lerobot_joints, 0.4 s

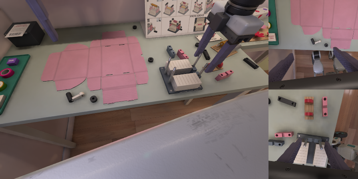R joints 125 80 -109 120 -77 101 140, 350 -372 93, 0 0 -100, -98 18 0, 73. L joints 135 30 -106 91 -51 98 -122, 419 135 245, 0 0 -100, 0 -100 0, 128. Torso joints 232. Base. Head -19 57. Camera 136 -23 387, 51 -18 -84, -33 -94 0
{"right_j1.pos": 125.1, "right_j2.pos": 80.5, "right_j3.pos": -109.0, "right_j4.pos": 119.8, "right_j5.pos": -77.2, "right_j6.pos": 100.8, "right_j7.pos": 139.8, "right_grip.pos": 57, "left_j1.pos": 135.2, "left_j2.pos": 29.7, "left_j3.pos": -105.9, "left_j4.pos": 90.7, "left_j5.pos": -51.4, "left_j6.pos": 97.9, "left_j7.pos": -121.8, "left_grip.pos": 100, "t1.pos": 231.7, "forward.pos": 0.0, "left.pos": 0.0, "turn_left.pos": 0.0, "pan.pos": -19.5, "tilt.pos": 57.0}

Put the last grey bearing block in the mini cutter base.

{"right_j1.pos": 128.8, "right_j2.pos": 69.2, "right_j3.pos": -110.7, "right_j4.pos": 107.6, "right_j5.pos": -72.1, "right_j6.pos": 101.3, "right_j7.pos": 137.9, "right_grip.pos": 64, "left_j1.pos": 135.3, "left_j2.pos": 29.7, "left_j3.pos": -105.9, "left_j4.pos": 90.6, "left_j5.pos": -51.3, "left_j6.pos": 98.0, "left_j7.pos": -121.8, "left_grip.pos": 100, "t1.pos": 231.0, "forward.pos": 0.0, "left.pos": 0.0, "turn_left.pos": 0.0, "pan.pos": -19.4, "tilt.pos": 57.0}
